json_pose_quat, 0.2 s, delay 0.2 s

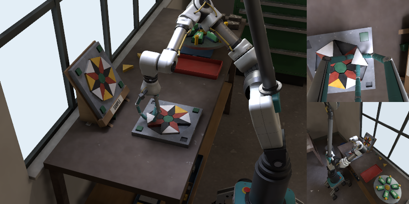R 568 -7 843, 0 0 -100, 70 -71 0, 33, tips 0 -22 199, 21 12 199, -20 12 199. Base. Camera 278 1314 1974, 16 -77 -61, -98 -20 -1
{"arm": {"position": [0.568, -0.007, 0.843], "rotation": [0.002, -0.925, -0.379, 0.001], "gripper": 0.033, "thumb": [0.000, -0.022, 0.199], "index": [0.021, 0.012, 0.199], "middle": [-0.020, 0.012, 0.199]}, "base": [0.000, 0.000, 0.000]}

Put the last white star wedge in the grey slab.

{"arm": {"position": [0.568, -0.007, 0.844], "gripper": 0.038, "thumb": [0.000, -0.025, 0.199], "index": [0.022, 0.013, 0.200], "middle": [-0.021, 0.013, 0.200]}}
